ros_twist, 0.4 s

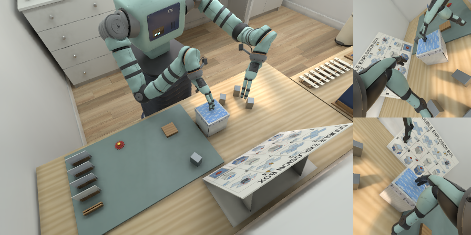R 475 -81 118, 4 0 -100, 98 -20 4, 81, tips 13 -23 96, 18 101 97, 4 100 98. L 565 79 159, -1 0 -100, -49 87 1, 81, tips 13 31 89, 18 -110 89, 3 -111 91. Base. Camera 850 -494 740, -49 34 -80, 63 77 -7

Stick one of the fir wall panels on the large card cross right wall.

right_twist: {linear: {x: -0.025, y: -0.141, z: 0.034}, angular: {x: 0.44, y: -0.32, z: -0.54}}
right_gripper: {position: 0.081}
right_thumb: {thumb_x: 0.000, thumb_y: 0.004, thumb_z: 0.003}
right_index: {index_x: 0.000, index_y: -0.007, index_z: 0.004}
right_middle: {middle_x: 0.000, middle_y: -0.005, middle_z: 0.004}
left_twist: {linear: {x: 0.000, y: 0.001, z: 0.000}, angular: {x: 0.00, y: 0.00, z: 0.00}}
left_gripper: {position: 0.081}
left_thumb: {thumb_x: 0.000, thumb_y: 0.000, thumb_z: 0.000}
left_index: {index_x: 0.000, index_y: 0.000, index_z: 0.000}
left_middle: {middle_x: 0.000, middle_y: 0.000, middle_z: 0.000}
cmd_vel: {linear: {x: 0.000, y: 0.000}, angular: {z: 0.000}}
